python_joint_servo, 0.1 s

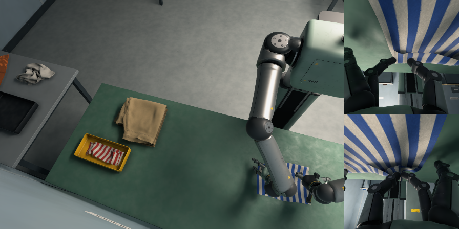R joints 81 2 -128 61 -71 45 -130, 411 -70 42, -64 4 -76, 6 -99 -10, 0, tips 0 -12 146, 23 77 145, 0 5 148, -23 88 141. L joints 81 14 -121 77 -70 28 -120, 396 107 35, -55 -1 -84, -2 -100 3, 24, tips 0 22 144, 23 -101 131, 0 -20 146, -23 -102 130. Torso joints 822. Base. Camera 844 -341 1280, -41 -24 -88, -34 93 -10
right.servo_j([1.408, 0.040, -2.234, 1.057, -1.243, 0.792, -2.272])
right.gripper.move(0.000)
right.move_thumb(0.000, -0.012, 0.146)
right.move_index(0.023, 0.077, 0.145)
right.move_middle(0.000, 0.005, 0.148)
right.move_ring(-0.023, 0.088, 0.141)
left.servo_j([1.408, 0.240, -2.110, 1.338, -1.225, 0.495, -2.094])
left.gripper.move(0.024)
left.move_thumb(0.000, 0.022, 0.144)
left.move_index(0.023, -0.101, 0.131)
left.move_middle(0.000, -0.020, 0.146)
left.move_ring(-0.023, -0.102, 0.130)
torso.move(0.822)
base.move(0.000, 0.000, 0.000)

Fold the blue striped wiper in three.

right.move_thumb(0.000, 0.005, 0.138)
right.move_middle(0.000, -0.019, 0.135)
right.move_ring(-0.023, 0.089, 0.140)
left.servo_j([1.411, 0.291, -2.074, 1.479, -1.189, 0.339, -1.951])
left.gripper.move(0.029)
left.move_thumb(0.000, 0.024, 0.144)
left.move_index(0.023, -0.103, 0.129)
left.move_middle(0.000, -0.022, 0.146)
left.move_ring(-0.023, -0.103, 0.129)
